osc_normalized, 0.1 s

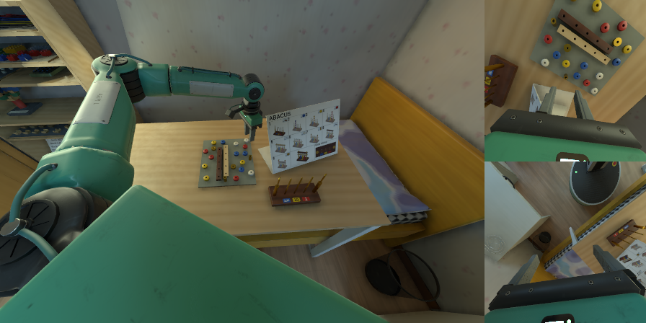R 375 -418 463, 0 0 -100, 0 100 0, 110. L 609 247 184, -1 0 -100, 62 79 0, 37. Base. Head 27 51. Camera 122 34 658, 56 29 -78, 45 -89 0

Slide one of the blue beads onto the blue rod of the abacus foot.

[0.000, 0.000, 0.000, 0.000, 0.000, 0.000, -1.00, 0.009, 0.083, -0.117, -0.002, 0.005, -0.066, 0.33, 0.000, 0.000, 0.000, 0.000, 0.000]
